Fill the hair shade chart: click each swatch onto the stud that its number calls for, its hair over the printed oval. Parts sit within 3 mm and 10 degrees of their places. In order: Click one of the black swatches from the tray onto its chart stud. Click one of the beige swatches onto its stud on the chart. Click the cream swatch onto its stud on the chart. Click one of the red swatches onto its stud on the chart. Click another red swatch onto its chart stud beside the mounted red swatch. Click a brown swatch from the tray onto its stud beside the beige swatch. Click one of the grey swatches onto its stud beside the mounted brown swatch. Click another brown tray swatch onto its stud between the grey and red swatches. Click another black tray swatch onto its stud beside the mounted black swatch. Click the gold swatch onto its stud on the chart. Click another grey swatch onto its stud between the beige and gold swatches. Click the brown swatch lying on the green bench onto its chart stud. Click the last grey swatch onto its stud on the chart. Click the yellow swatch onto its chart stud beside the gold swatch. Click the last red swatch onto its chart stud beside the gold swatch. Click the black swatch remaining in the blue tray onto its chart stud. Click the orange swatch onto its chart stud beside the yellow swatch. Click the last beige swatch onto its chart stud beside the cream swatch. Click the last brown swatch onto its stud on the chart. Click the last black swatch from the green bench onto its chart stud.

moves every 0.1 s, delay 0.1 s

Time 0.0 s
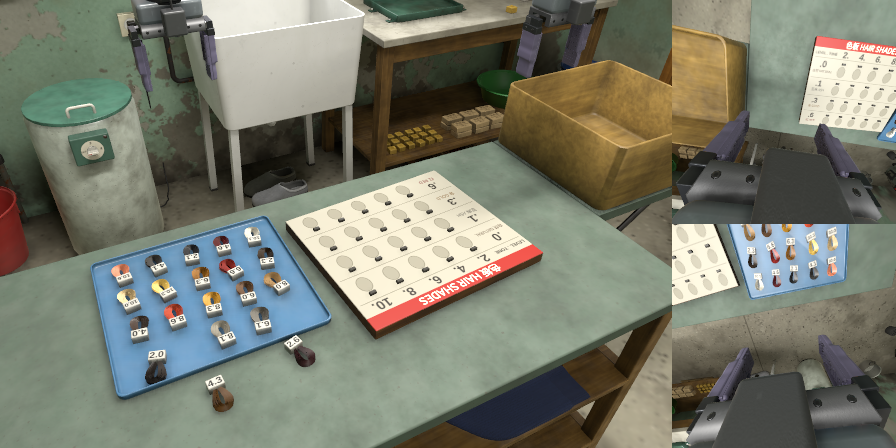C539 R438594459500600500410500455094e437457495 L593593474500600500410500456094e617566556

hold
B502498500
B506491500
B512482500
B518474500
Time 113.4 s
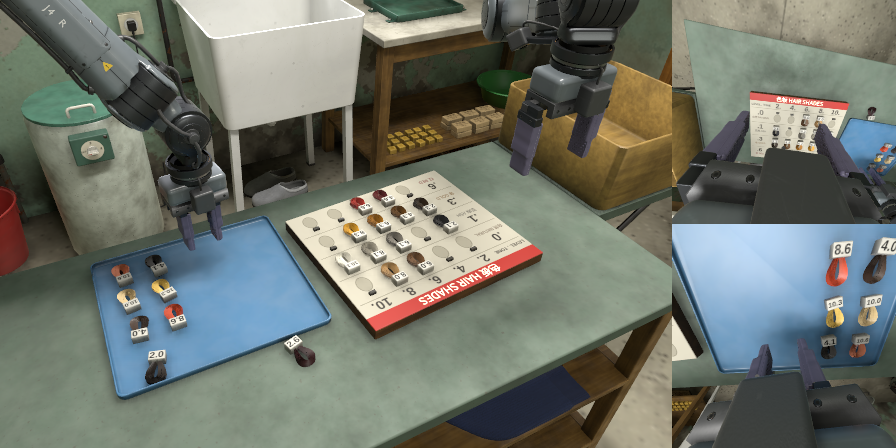C539 R443652426500600500417500444038e397521412 L574598408500600500410500456094e579575493

R460508489500499500500
R469511491
R481512495
R492511498
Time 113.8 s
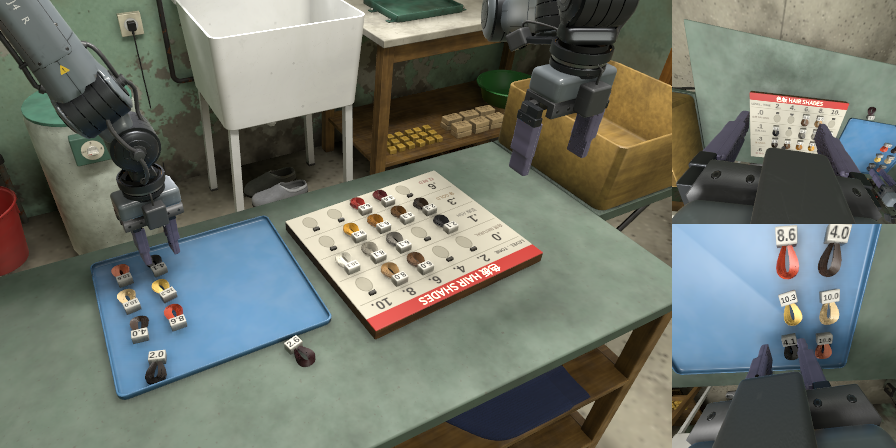C539 R427656421500600500418500443038e395516413 L574598408500600500410500456094e579575493

R499508500
R501504500
R500501500
hold
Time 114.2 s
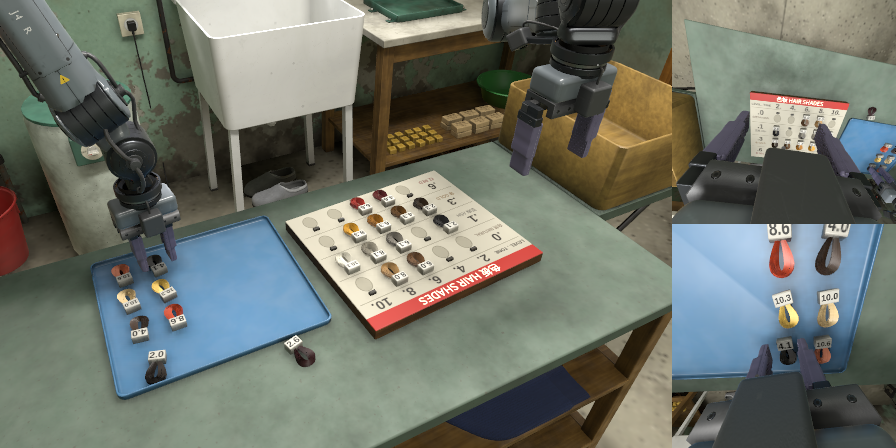C539 R426658421500600500418500443038e396518413 L574598408500600500410500456094e579575493

hold
R499506500
R498512500500499500500
R499513501
R500511501
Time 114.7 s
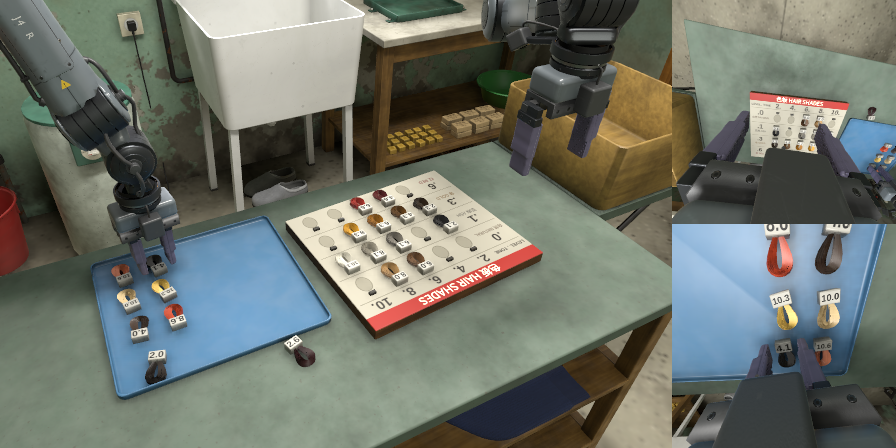C539 R426661421500600500418500443038e396521413 L574598408500600500410500456094e579575493

R500507500
hold
R500500499
R500499499500500500462
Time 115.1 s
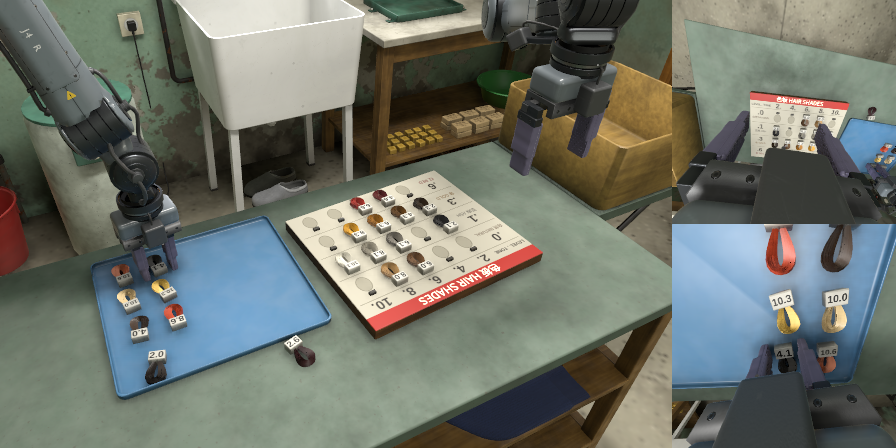C539 R426664422500600500418500443038e397523414 L574598408500600500410500456094e579575493

hold
R500500500
hold
hold
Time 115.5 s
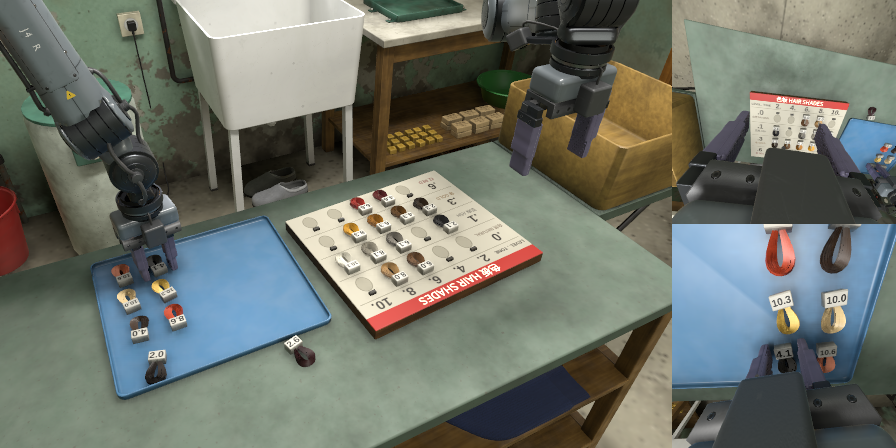C539 R426664421500600500418500443038e397523414 L574598408500600500410500456094e579575493

hold
hold
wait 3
R500491500
R502482500
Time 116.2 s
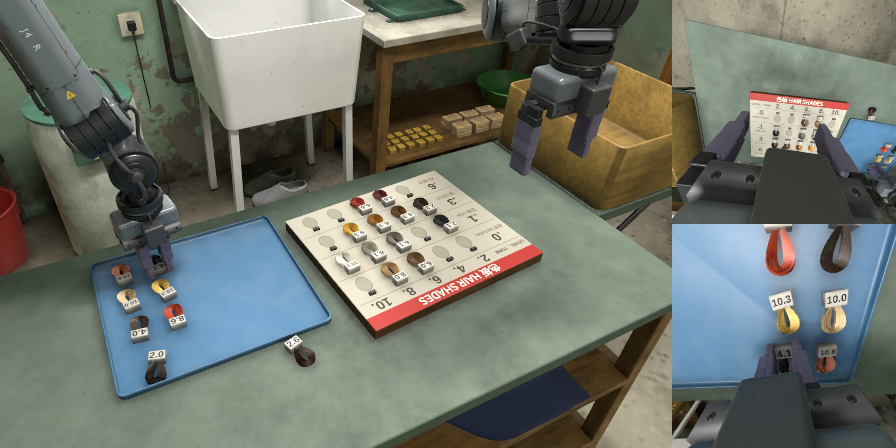C539 R426664421500600500418500443023e397523414 L574598408500600500410500456094e579575493

R513478501
R527478504500501500500
R541482506e504501494
R549487507500501500500e508511493
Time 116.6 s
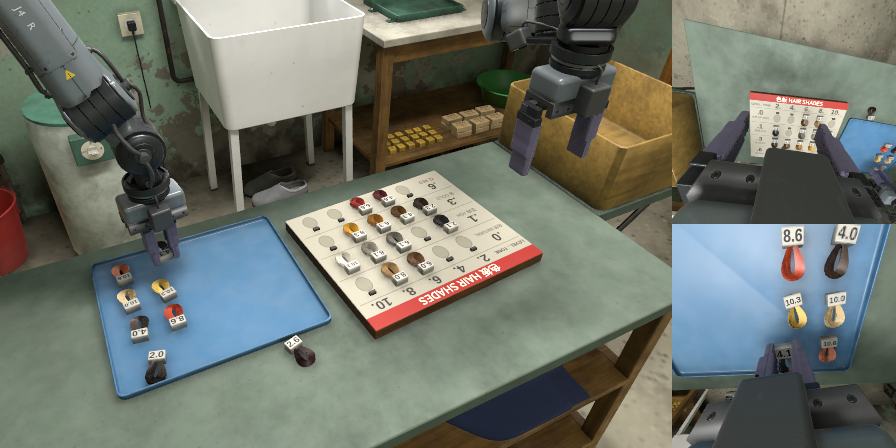C539 R432655422500600500418500443023e395518413 L574598408500600500410500456094e579575493

R554491507500501500500
R554493509500501500500
R553494508500501500500
R553495508
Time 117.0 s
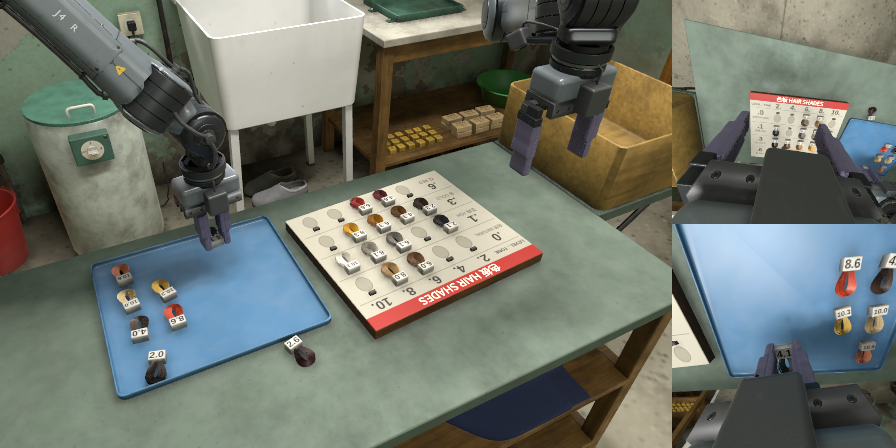C539 R451651425500600500417500444023e400525410 L574598408500600500410500456094e579575492

R554497507500501500500
R555498507e532535495
R554498508500501500500e536536496
R554498507
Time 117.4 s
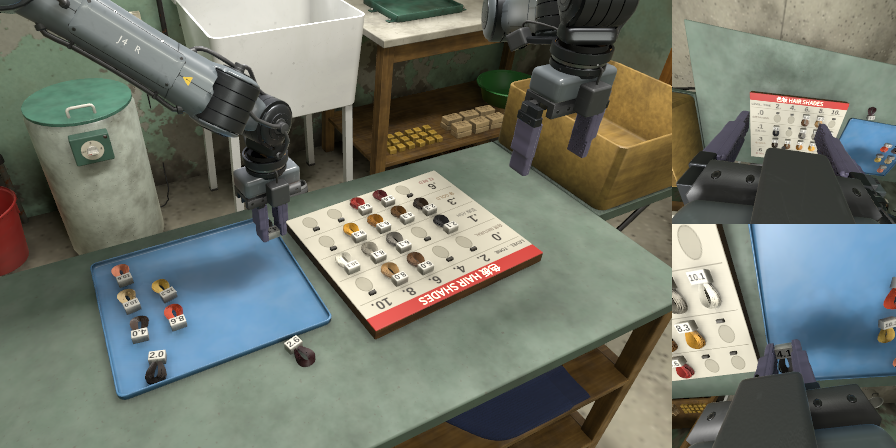C539 R478649429500600500416500445023e411540409 L574598408500600500410500456094e579575492

R553499508500501500500
R554499508
R553501508500501501500e550533508
R553501508e552529509
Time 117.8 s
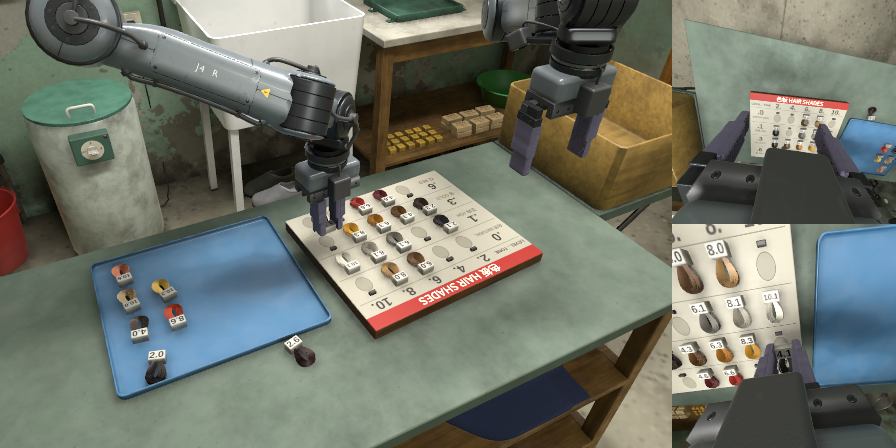C539 R502648433500600500415500447023e429556411 L574598408500600500410500456094e579575492

R554501507500501500500e552524511
R553503508e552519512
R551504508500501500500e550514511
R548505507500501500500e546509509
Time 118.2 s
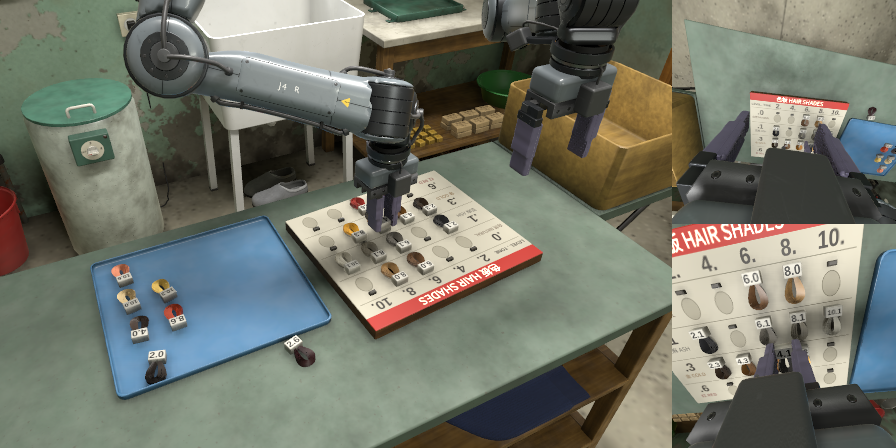C539 R526649436500600500415500448023e453567415 L574598408500600500410500456094e579575492

R539507505e537505506
R529509504500501500500e527502503
R515510502
R505510501
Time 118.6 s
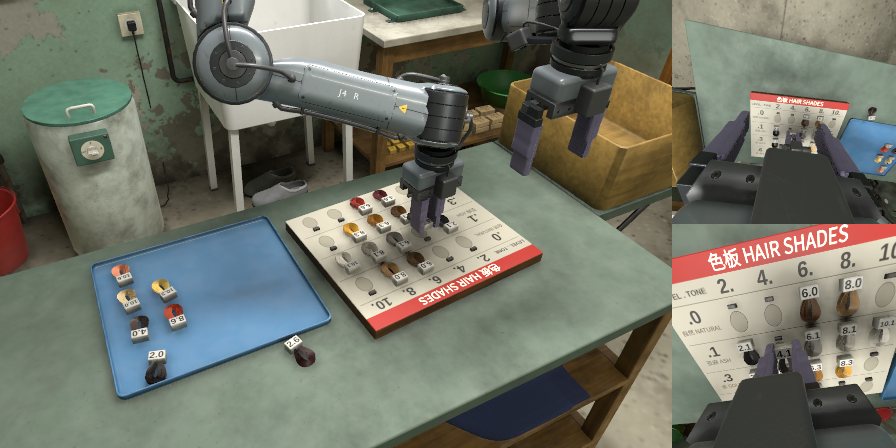C539 R543652439499600500414499449023e470570419 L574598408500600500410500456094e579575493

R499506500
hold
R500500500
hold
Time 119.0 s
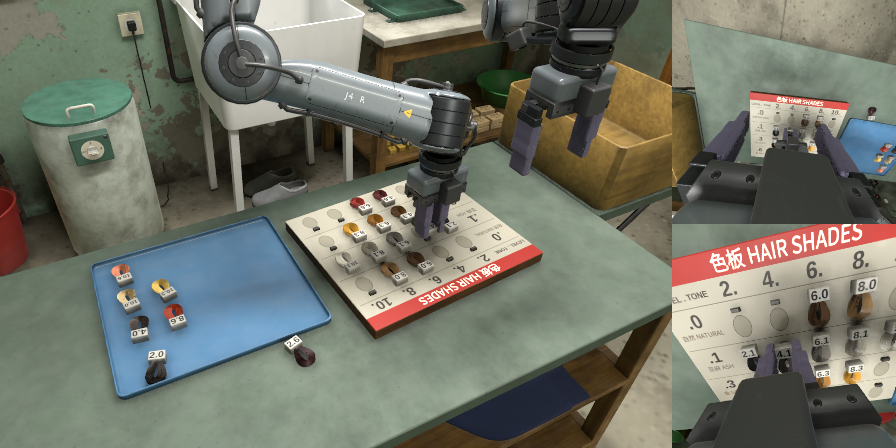C539 R544655439500600500414500449023e471569418 L574598408500600500410500456094e579575493

R500501500
R499504500
R499506500
R500507500
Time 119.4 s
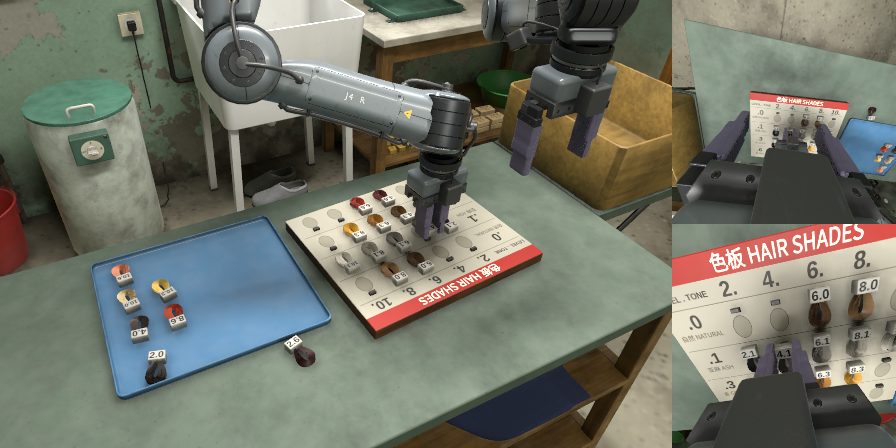C539 R544656439500600500414499449023e471569418 L574598408500600500410500456094e579575493

R500507500
R498508500
R496510500
R494512500
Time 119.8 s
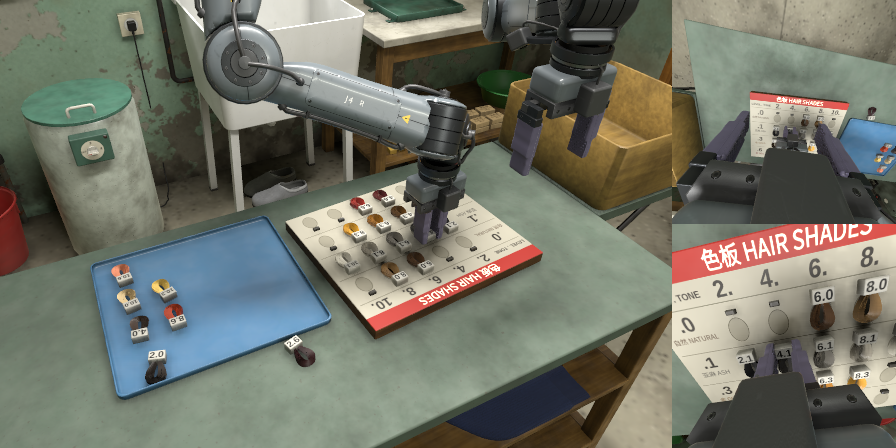C539 R544659439500600500414500449023e471569418 L574598408500600500410500456094e579575493

R492515500500500500500
R491516500
hold
R494511500
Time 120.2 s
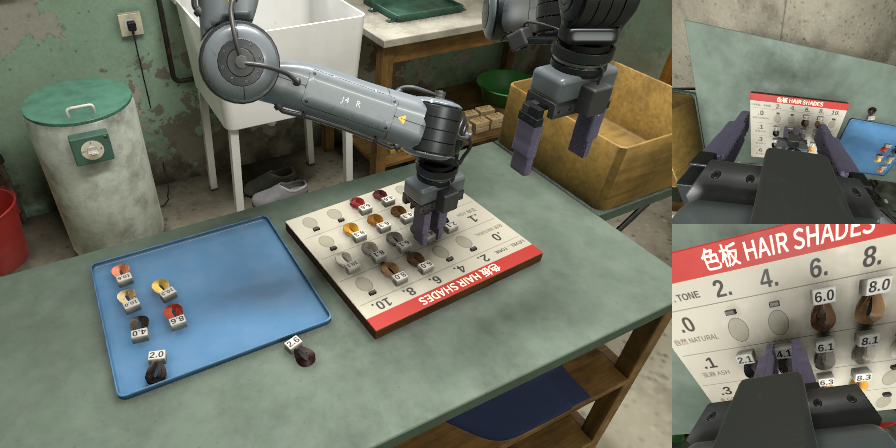C539 R544659439501600500414501449023e470569417 L575598408500600500410500456094e579575493

R497506500
R499502500
R501499500
hold
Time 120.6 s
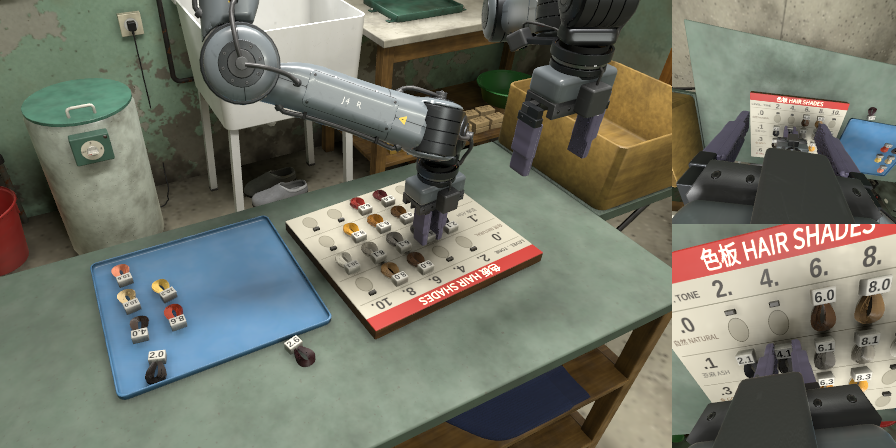C539 R544659439501600500414501449023e470569418 L574599408500600500410500456094e579575493

hold
R501499500500500501515
hold
hold
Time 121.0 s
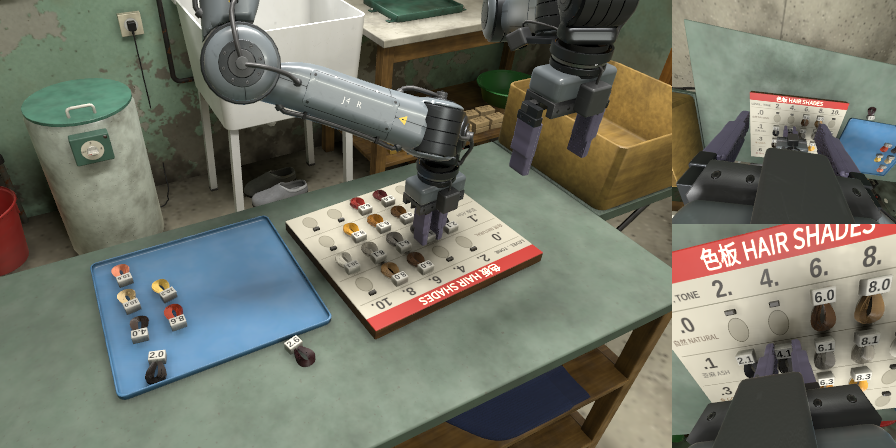C539 R544659439501600500414501449023e471569418 L574598408500600500410500456094e579575492

hold
hold
hold
R499499500
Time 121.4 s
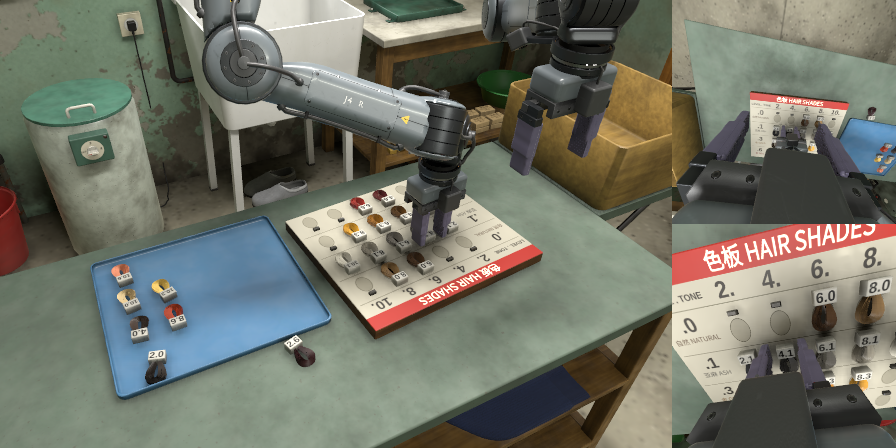C539 R545659439500600500414500449038e471569418 L574598408500600500410500456094e579575492

R500491500
R497484499e496500500
R484484495e485499496
R470488491500499500500
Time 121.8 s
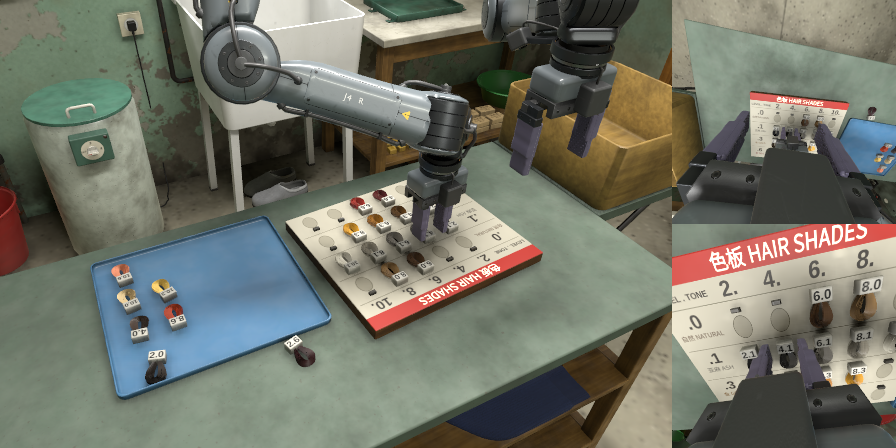C539 R544655439500600500414500449038e470569418 L574598408500600500410500456094e579575493

R458492488500498500500
R452495487500498500500
R450496485500498500500
R450497486500498501500e454480485
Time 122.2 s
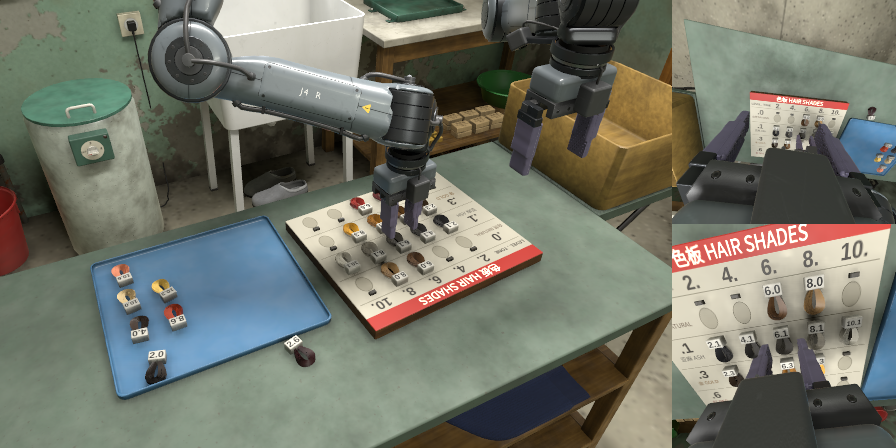C539 R527651434500600500415500447038e454567414 L574598408500600500410500456094e579575492

R450499486500498501500
R451499486500498500500
R450500486500498500500
R450500486500498500500
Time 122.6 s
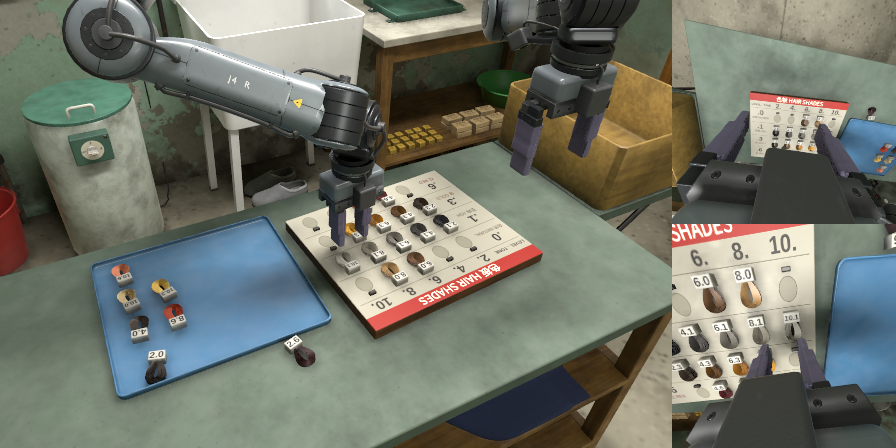C539 R505650427500600500417500445038e433557409 L574598408500600500410500456094e579575493

R450500485500498500500
R450501485500498500500e464465495
R450501486
R451501486500498500500
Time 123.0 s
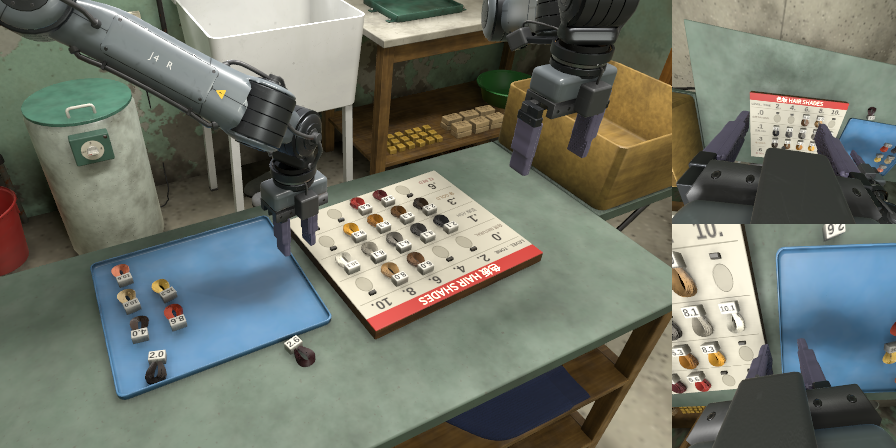C539 R483650421500600500419500442038e416543407 L574598408500600500410500456094e579575493

R450502487
R450503486500498500500
R450504485500498500500
R451505486500498500500
